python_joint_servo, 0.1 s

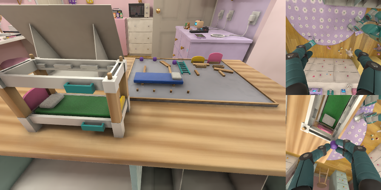R joints 102 34 -83 74 -79 82 80, 520 -25 988, 1 4 -100, -94 33 0, 11, tips 0 -15 145, 12 13 147, -12 13 146. L joints 61 112 -37 123 -64 93 -104, 300 389 1097, 0 0 -100, -76 -65 0, 112, tips 0 66 145, 12 -64 147, -12 -64 147. Torso joints 484. Base. Head -46 35. Camera 170 -63 1058, 57 -59 -57, -72 -70 0
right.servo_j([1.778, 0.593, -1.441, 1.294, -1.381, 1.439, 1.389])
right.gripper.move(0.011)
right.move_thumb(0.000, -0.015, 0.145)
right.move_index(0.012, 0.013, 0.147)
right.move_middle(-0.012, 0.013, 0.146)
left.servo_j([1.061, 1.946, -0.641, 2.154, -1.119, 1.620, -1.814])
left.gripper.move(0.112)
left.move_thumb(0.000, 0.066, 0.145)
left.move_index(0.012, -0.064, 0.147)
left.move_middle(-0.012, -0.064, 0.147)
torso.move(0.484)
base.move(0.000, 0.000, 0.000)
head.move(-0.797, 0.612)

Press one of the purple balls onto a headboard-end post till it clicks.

right.servo_j([1.768, 0.588, -1.443, 1.291, -1.385, 1.429, 1.386])
right.gripper.move(0.000)
right.move_thumb(0.000, -0.004, 0.140)
right.move_index(0.012, 0.004, 0.143)
right.move_middle(-0.012, 0.004, 0.143)
left.servo_j([1.062, 1.946, -0.640, 2.154, -1.120, 1.621, -1.813])
left.gripper.move(0.113)
left.move_index(0.012, -0.065, 0.147)
left.move_middle(-0.012, -0.065, 0.147)
